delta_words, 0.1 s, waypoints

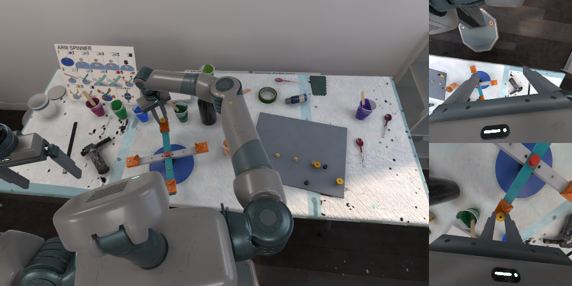R -307 965 711, 0 100 0, -84 0 -55, 25. L -473 614 277, 0 100 0, -98 0 -18, 128. Base. Camera 1098, -6 86 51, 100 7 0

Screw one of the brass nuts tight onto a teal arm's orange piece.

R down 1 near 2 cw 36 close 24 L right 1 tipaway 0 B500500501
